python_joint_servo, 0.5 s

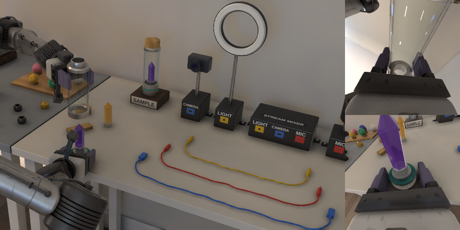R joints 68 33 -115 118 131 41 113, 427 27 22, 55 82 -14, 83 -56 0, 67. L joints 67 52 -74 131 52 -10 26, 434 35 255, 30 -95 -3, 95 30 0, 57. Torso joints 261. Base. Camera 216 -1191 828, 33 81 -48, 94 -34 6
right.servo_j([1.179, 0.568, -2.006, 2.057, 2.291, 0.721, 1.968])
right.gripper.move(0.067)
left.servo_j([1.173, 0.903, -1.300, 2.292, 0.902, -0.177, 0.455])
left.gripper.move(0.057)
torso.move(0.261)
base.move(0.000, 0.000, 0.000)

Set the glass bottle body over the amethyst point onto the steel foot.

left.servo_j([1.133, 0.881, -1.289, 2.285, 0.877, -0.143, 0.440])
left.gripper.move(0.047)
